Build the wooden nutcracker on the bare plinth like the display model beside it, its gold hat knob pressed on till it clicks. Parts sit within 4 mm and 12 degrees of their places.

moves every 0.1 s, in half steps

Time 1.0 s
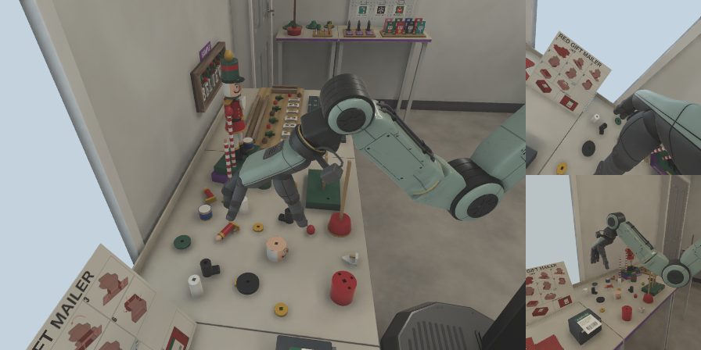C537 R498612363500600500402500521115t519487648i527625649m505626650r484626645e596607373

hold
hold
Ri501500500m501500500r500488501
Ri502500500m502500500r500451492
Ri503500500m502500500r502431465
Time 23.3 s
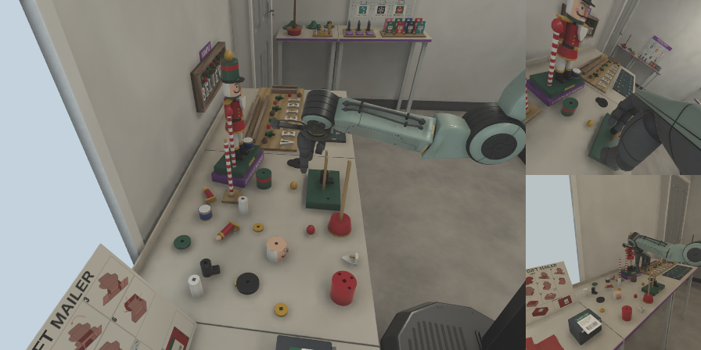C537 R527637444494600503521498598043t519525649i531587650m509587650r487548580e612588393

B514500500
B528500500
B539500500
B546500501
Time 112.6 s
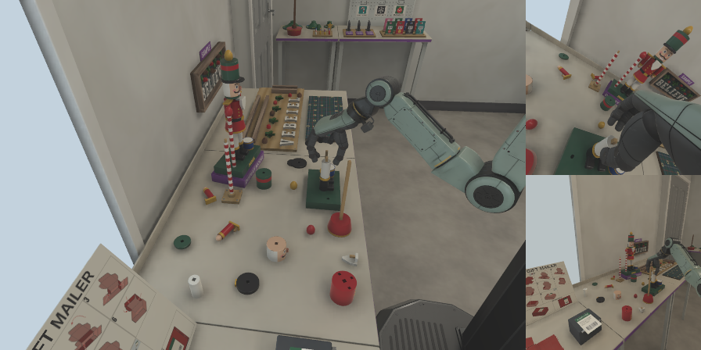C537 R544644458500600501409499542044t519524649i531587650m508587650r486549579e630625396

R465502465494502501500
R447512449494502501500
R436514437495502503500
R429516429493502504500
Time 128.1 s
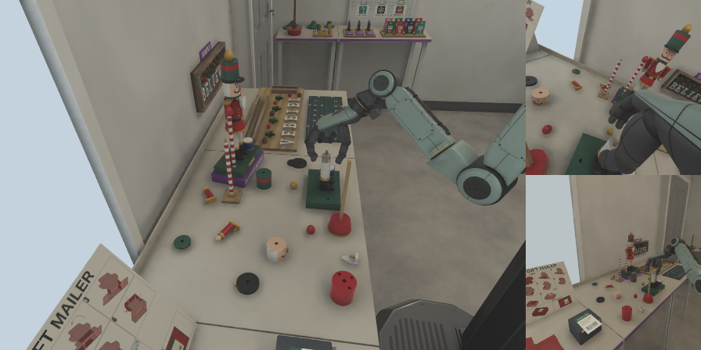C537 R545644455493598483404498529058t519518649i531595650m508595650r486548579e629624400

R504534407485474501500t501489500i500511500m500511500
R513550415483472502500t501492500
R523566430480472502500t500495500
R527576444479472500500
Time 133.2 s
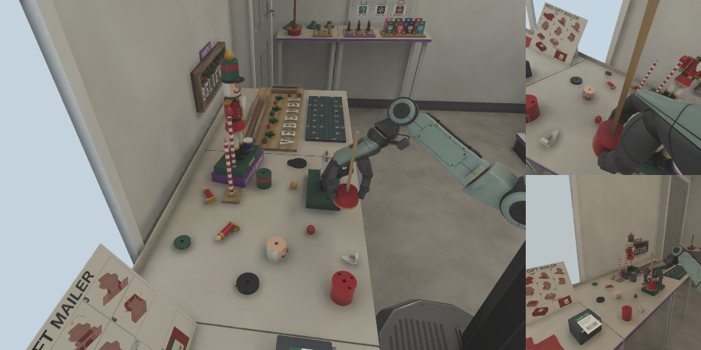C537 R556652429497597476402501519057t519516649i531592650m508594650r486552567e644626383

R512450509518528495500
R509458509517528493500
R508466507517530493500
R506472506516530491500
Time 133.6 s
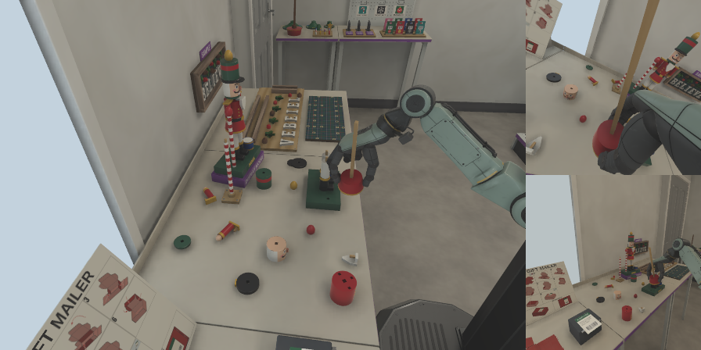C537 R558643431498599490409502541057t519516649i531592650m508594650r486552567e648625381

R505478504515528490500
R502480504515528490500
R501484502515530490500
R501488502515530490500
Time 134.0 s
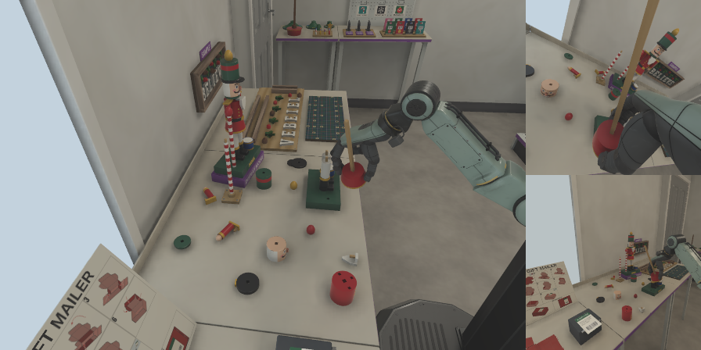C537 R559639433504600501421503561057t519516649i531592650m508594650r486552567e648625383

R500490500512526489500
R498492501509522491500
R498496501505516493500
R500498500504510495500
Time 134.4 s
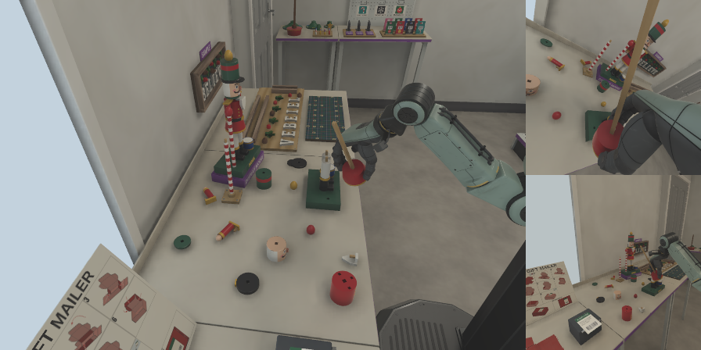C537 R559637433512599506433503574057t519516649i531592650m508594650r486552567e644626386

hold
Rt503530494
R500500500499500498500
hold
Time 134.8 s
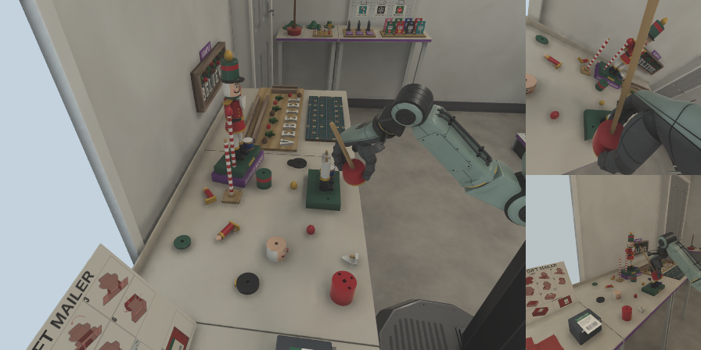C537 R560637433513599507435503576057t520517649i531592650m508594650r486552567e643626386

hold
hold
hold
hold
hold
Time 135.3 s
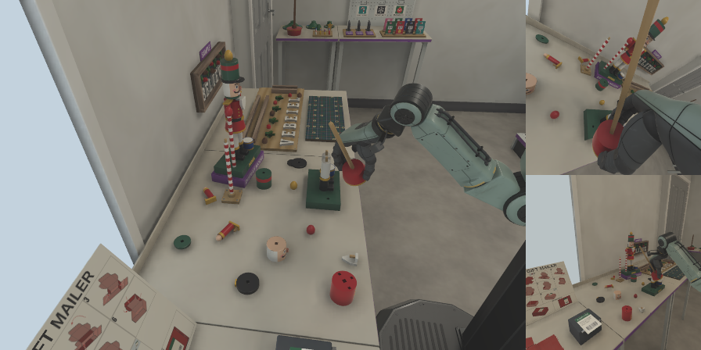C537 R560637433513599507435503575057t520517649i531592650m508594650r486552567e643626386

R499500503499504503500
R500500509497508506500
R505498525493514508500
R506496540492520511500
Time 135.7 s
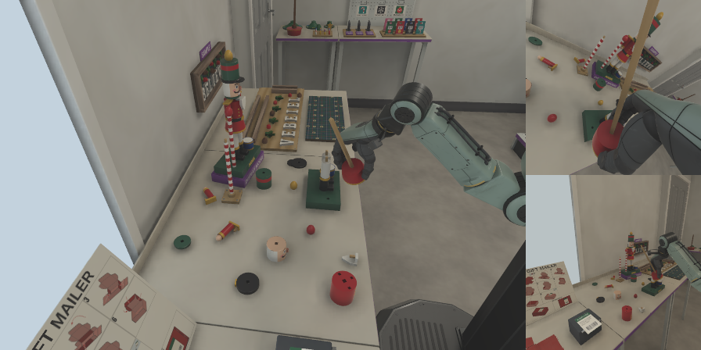C537 R560637436510599504439503579057t520517649i531592650m508594650r486552567e643626386

R505496554493526515500
R504496562493528515500
R505496554492528518500
R504496545493528520500
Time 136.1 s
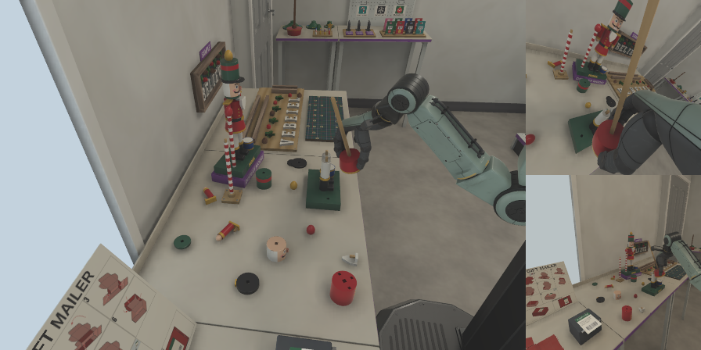C537 R560636447497600496456502590057t520517649i531592650m508594650r486552567e640626387

R503498539494530519500
R503498535496530518500
R504500532497530520500
R504502532497528520500
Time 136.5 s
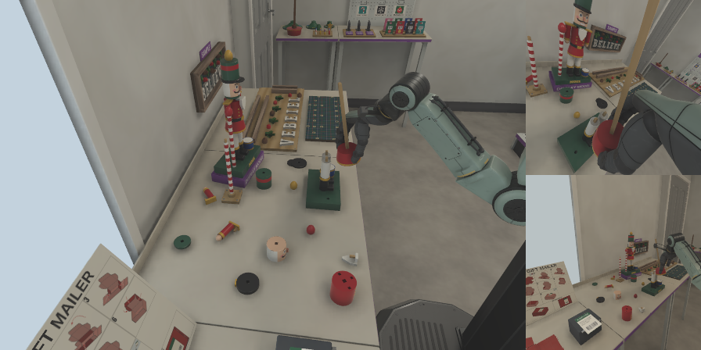C537 R560636455481598494477501597057t520517649i531592650m508594650r486552567e641626386

R504504532499528519500
R505504529500528521500
R505502525501526518500
R503502519501522515500
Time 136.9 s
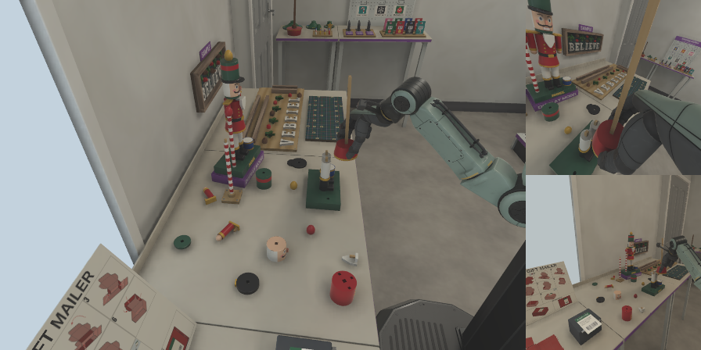C537 R561637462466594499498501600057t520517649i531592650m508594650r486552567e643626385

R502502508501516511500
R501500502501510506500
R500498500502506504500
R500500500
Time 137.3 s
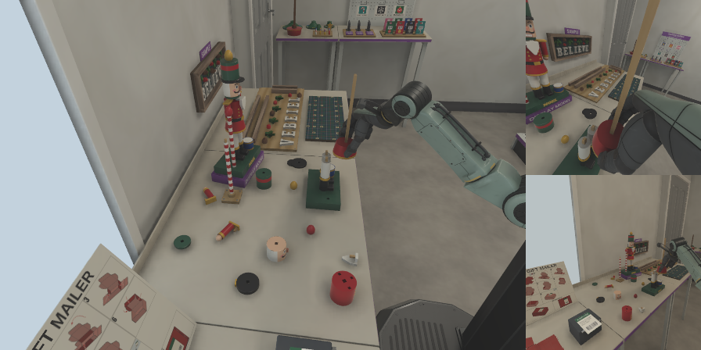C537 R561637464460592503507500600057t520517649i531592650m508594650r486552567e645626383

hold
hold
hold
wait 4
R490498503
